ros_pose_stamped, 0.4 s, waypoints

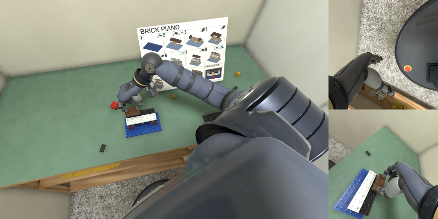R 442 -186 894, -5 2 -100, 50 86 -1, 20, tips 15 24 124, 15 74 125, 6 44 66, -10 42 59, -22 41 53. L 32 271 460, -72 -21 -66, -53 -44 72, 96, tips 15 12 123, 21 -106 124, 4 -106 125, -13 -107 122, -28 -104 102. Base. Head -43 58. Camera 100 -47 1436, 39 -36 -85, -69 -73 0
right_pose: {position: {x: 0.4417, y: -0.1858, z: 0.8944}, orientation: {x: -0.261, y: -0.965, z: -0.003, w: 0.029}}
right_gripper: {position: 0.0205}
right_thumb: {thumb_x: 0.0151, thumb_y: 0.0239, thumb_z: 0.1237}
right_index: {index_x: 0.0155, index_y: 0.0743, index_z: 0.1253}
right_middle: {middle_x: 0.0063, middle_y: 0.0445, middle_z: 0.0663}
right_ring: {ring_x: -0.0100, ring_y: 0.0419, ring_z: 0.0588}
right_little: {little_x: -0.0216, little_y: 0.0412, little_z: 0.0528}
left_pose: {position: {x: 0.0320, y: 0.2711, z: 0.4600}, orientation: {x: 0.798, y: -0.440, z: -0.293, w: 0.290}}
left_gripper: {position: 0.0960}
left_thumb: {thumb_x: 0.0151, thumb_y: 0.0120, thumb_z: 0.1231}
left_index: {index_x: 0.0211, index_y: -0.1057, index_z: 0.1242}
left_middle: {middle_x: 0.0040, middle_y: -0.1062, middle_z: 0.1253}
left_ring: {ring_x: -0.0125, ring_y: -0.1069, ring_z: 0.1215}
left_little: {little_x: -0.0281, little_y: -0.1044, little_z: 0.1022}
base: {forward: 0.0000, left: 0.0000, turn_left: 0.000}
head: {pan: -0.758, tilt: 1.012}

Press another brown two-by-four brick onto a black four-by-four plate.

right_pose: {position: {x: 0.4390, y: -0.1827, z: 0.8891}, orientation: {x: -0.265, y: -0.963, z: -0.012, w: 0.057}}
right_gripper: {position: 0.0051}
right_thumb: {thumb_x: 0.0151, thumb_y: 0.0270, thumb_z: 0.1230}
right_index: {index_x: 0.0150, index_y: 0.0710, index_z: 0.1244}
right_middle: {middle_x: 0.0064, middle_y: 0.0445, middle_z: 0.0663}
right_ring: {ring_x: -0.0101, ring_y: 0.0419, ring_z: 0.0590}
right_little: {little_x: -0.0209, little_y: 0.0412, little_z: 0.0518}
left_pose: {position: {x: 0.0326, y: 0.2706, z: 0.4599}, orientation: {x: 0.798, y: -0.439, z: -0.295, w: 0.290}}
